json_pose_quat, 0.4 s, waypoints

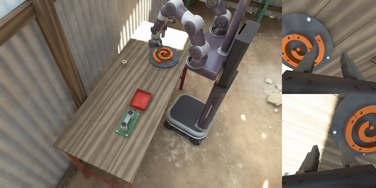R 491 -114 953, 1 0 -100, -66 75 0, 50. L 421 118 956, -1 0 -100, 64 77 0, 60. Base. Camera -212 1219 2161, 33 -47 -81, -82 -57 -1
{"right": {"position": [0.491, -0.114, 0.953], "rotation": [0.003, -0.352, 0.936, -0.001], "gripper": 0.050}, "left": {"position": [0.421, 0.118, 0.956], "rotation": [0.004, -0.340, -0.940, -0.001], "gripper": 0.060}, "base": [0.000, 0.000, 0.000]}

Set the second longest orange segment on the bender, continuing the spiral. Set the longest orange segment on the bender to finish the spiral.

{"done": true}
